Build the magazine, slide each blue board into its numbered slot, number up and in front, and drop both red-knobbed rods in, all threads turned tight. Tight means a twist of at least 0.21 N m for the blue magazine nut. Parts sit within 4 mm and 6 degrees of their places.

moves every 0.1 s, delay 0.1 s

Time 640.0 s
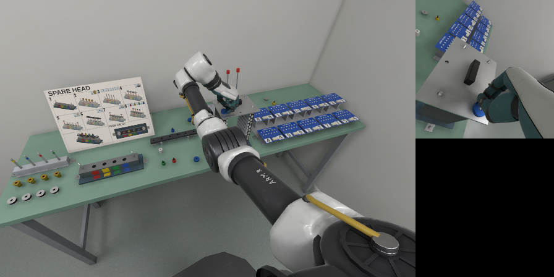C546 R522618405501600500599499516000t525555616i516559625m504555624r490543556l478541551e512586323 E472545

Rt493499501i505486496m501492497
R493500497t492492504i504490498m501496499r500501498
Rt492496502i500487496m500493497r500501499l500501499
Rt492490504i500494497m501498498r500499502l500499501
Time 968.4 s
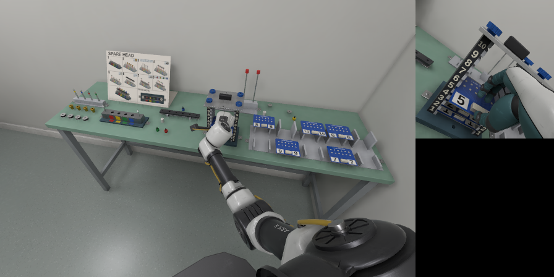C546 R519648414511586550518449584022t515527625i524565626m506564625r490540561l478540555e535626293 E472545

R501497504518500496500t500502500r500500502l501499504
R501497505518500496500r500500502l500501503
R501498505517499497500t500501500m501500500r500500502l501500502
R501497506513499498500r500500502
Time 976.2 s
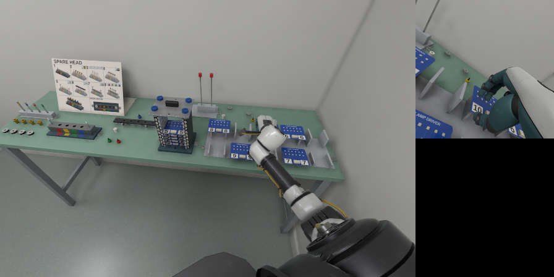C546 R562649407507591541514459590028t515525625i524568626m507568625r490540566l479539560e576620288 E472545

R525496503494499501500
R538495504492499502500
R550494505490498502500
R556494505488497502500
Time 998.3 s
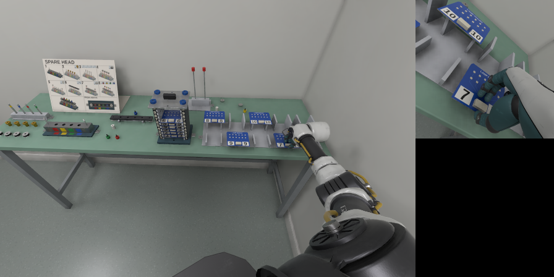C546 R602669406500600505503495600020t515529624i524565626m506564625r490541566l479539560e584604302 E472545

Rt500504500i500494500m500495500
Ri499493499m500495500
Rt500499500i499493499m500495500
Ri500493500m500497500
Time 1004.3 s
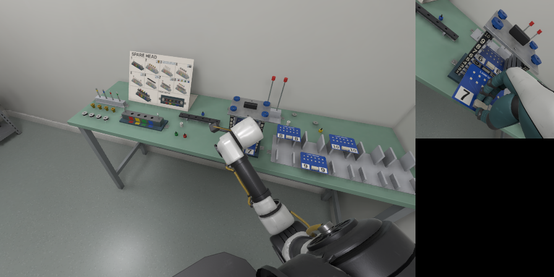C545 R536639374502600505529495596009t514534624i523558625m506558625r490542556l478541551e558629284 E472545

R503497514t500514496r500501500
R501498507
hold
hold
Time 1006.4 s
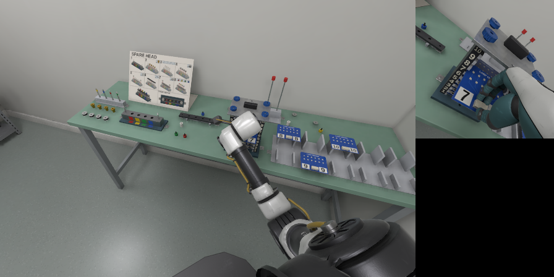C546 R540641389505599514532485594009t514533624i523557625m506558625r490543556l478541551e556627289 E472545

R500496499510498497500t500499500i500501500m500501500
R500496498515498495500t500497500i499503500m500503500
R500495498518498494500t500495500i500505500m500504500
R500496497520499494500i500504500
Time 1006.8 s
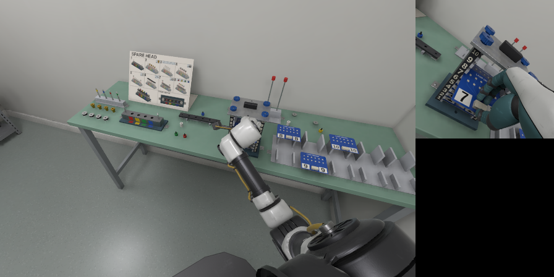C546 R541640390510594532528467590015t513531624i523560625m506561625r490543556l478541551e558629282 E472545

R500496498520499494500t501498500i500504500m500503500r500498502l500499501
R500496500520500494500t501500500i500502500r500497504l500499503
R500496502519500494500t501501500r500499503
R498498499514500496500r500500502
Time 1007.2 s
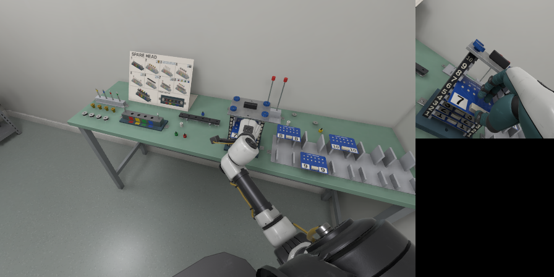C545 R541638391517581556524442578021t514528624i523564625m506564625r490541559l478540553e559632274 E472545

R497499493508499498500r500500502l500500502
R495501485504500499500
R493505479r500500502
R493513480r500500502l500500502
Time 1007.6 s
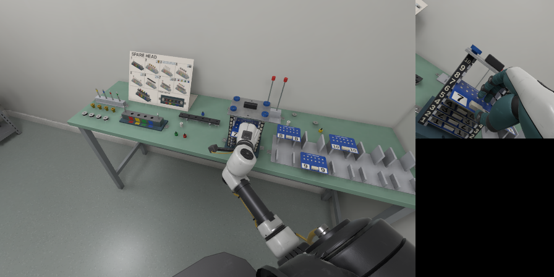C545 R540639386519576562522435573020t514529624i523564625m506564625r490541561l478540555e559633268 E472545

R495519484r500500502
R497518492r500500502
R499512498t501500500r500500502l501500502
R502503509r500500502
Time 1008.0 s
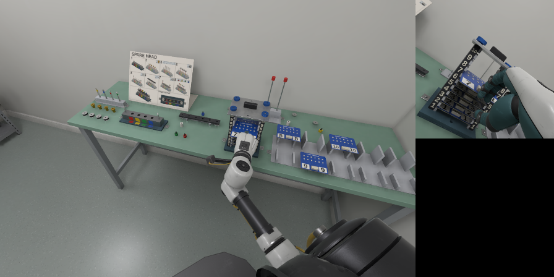C545 R539646383519576562522435573020t514529624i523564625m506564625r490541564l478540557e558634263 E472545

R505498518r500500502
R507495525l500499501
R507495526r500499501
R506496522
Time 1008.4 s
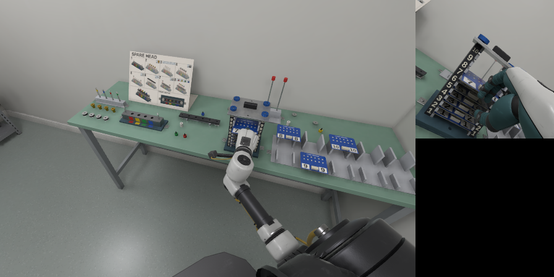C545 R541645391519576562523435573020t515529624i523564625m506564625r490541566l478539559e559633271 E472545

R504496515
R502498507
hold
hold
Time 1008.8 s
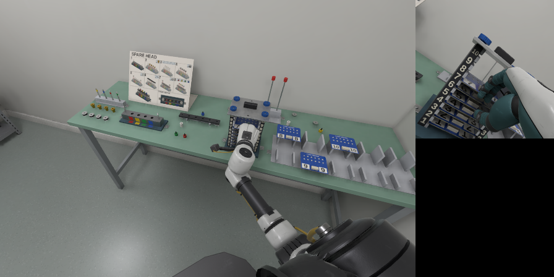C545 R543645395519576562522435573020t515529624i523564625m506564625r490540566l478539559e559632274 E472545

hold
R499498500
R499498501
R500498502
R500499502
hold
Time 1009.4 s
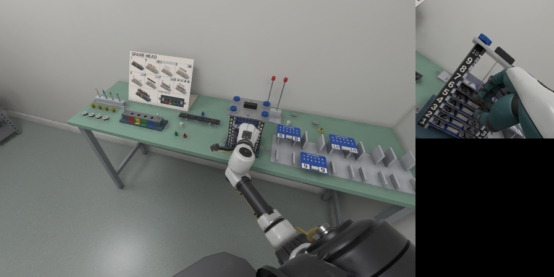C545 R543645396519576562522435573020t515529624i523564625m506564625r490540566l478539559e559631275 E472545

R500498501
hold
hold
hold
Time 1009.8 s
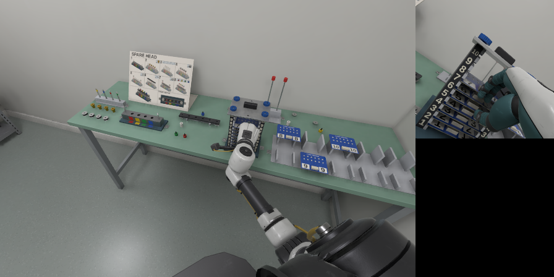C545 R543645397519576562522435573020t515529624i523564625m506564625r490540566l478539559e559631275 E472545

R497499494t500496500i500504500m500505500
R495498487499500500500
R493498477498500500500
R493498471497500501500m500501500
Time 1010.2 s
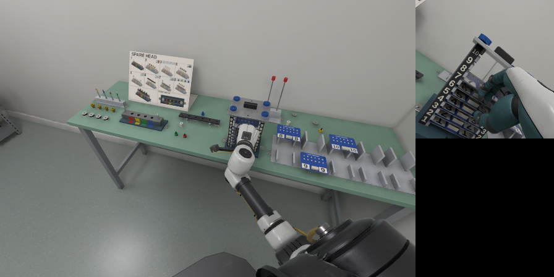C546 R542644392519577561522436574028t515526624i523568625m506568625r490540566l478539559e559632272 E472545

R501499471495500502500
R513499476493500502500
R531498484489500503500
R544498490486500504500
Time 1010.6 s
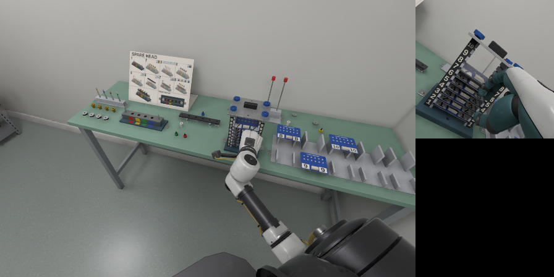C545 R547645383516583553524444579028t515525624i523568625m506568625r490540566l478539559e568631266 E472545

R552496499485500504500
R554496506486500504500
R554495515486501504500
R552495521487501504500
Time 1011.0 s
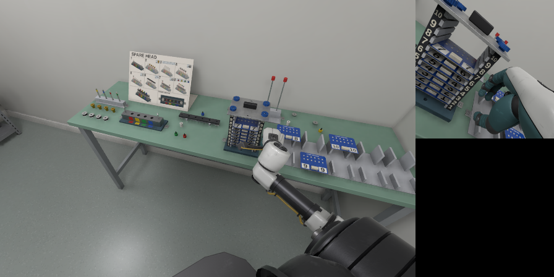C545 R568645384511593536527463589028t515525624i523568625m506568625r490540566l478539559e596611275 E472545

R549495527488501503500
R547496531488501503500
R546500535489501503500
R544504537489500503500
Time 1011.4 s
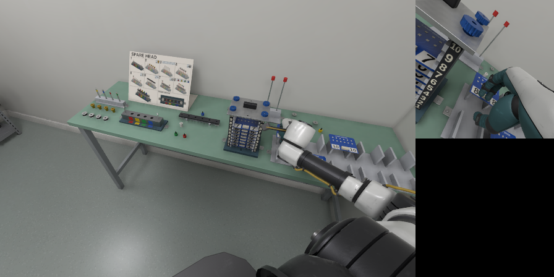C545 R587644396507598520529479593028t515525624i523568625m506568625r490540566l478539559e603596286 E472545

R536511534490500503500
R527515530491499503500
R516515521493499502500
R507512513496499501500
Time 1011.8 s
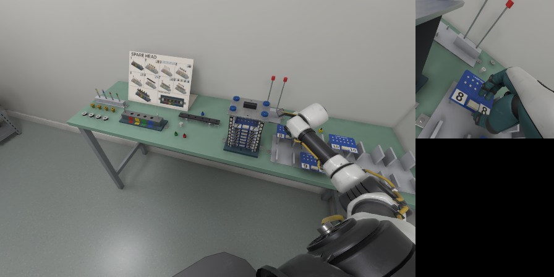C546 R600649407502600507529493595028t515525624i523568625m506568625r490540566l478539559e590601299 E472545

R500506505
hold
hold
R499499498500500500500
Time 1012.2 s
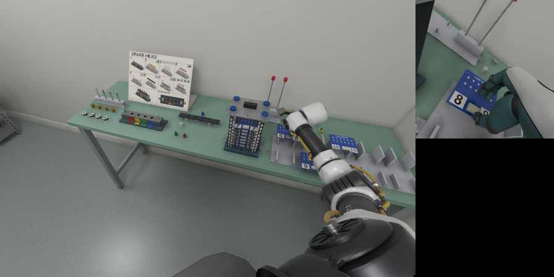C546 R600651409502600506529494596028t515525624i523568625m506568625r490540566l478539559e587602301 E472545

hold
hold
R499501499
R499505499
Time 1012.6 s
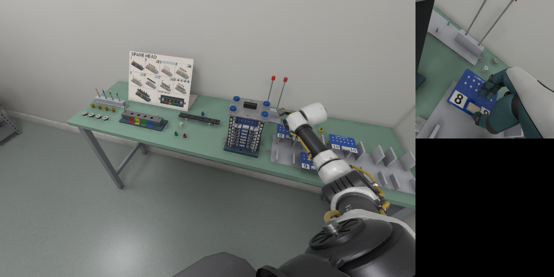C546 R600652409502600505529494596028t515525624i523568625m506568625r490540566l478539559e586602301 E472545

R499511498
R499515498
R499514498
R499510499
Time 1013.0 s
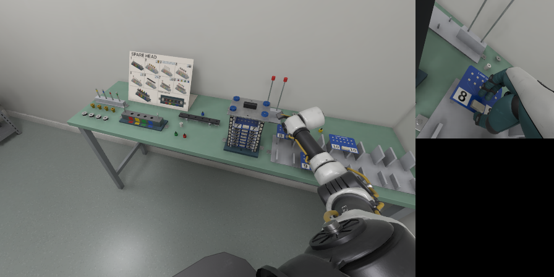C546 R600658408501600505529495596028t515525624i523568625m506568625r490540566l478539559e584604302 E472545

hold
hold
R499500498499500500500
hold
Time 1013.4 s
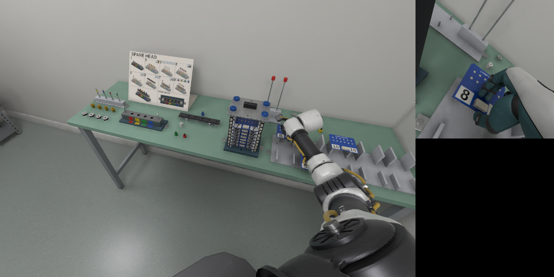C546 R600659409502600505529494596028t515525624i523568625m506568625r490540566l478539559e583605302 E472545

hold
hold
Rt500505500i500496500m500496500
hold
Ri500496500m500495500
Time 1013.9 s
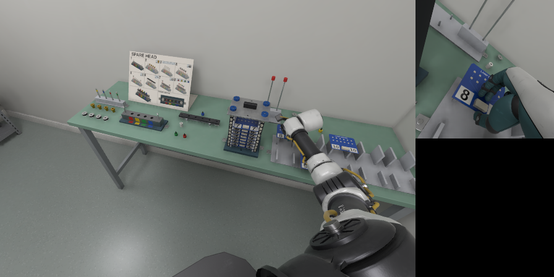C546 R600659409502600505529495596022t515528624i523566625m506565625r490540566l478539559e583605303 E472545

Rt500504500i500496500m500496500
Rt500504500i500495500m500496500
R499500498m500496500
Rt500502500i500494500m500495500
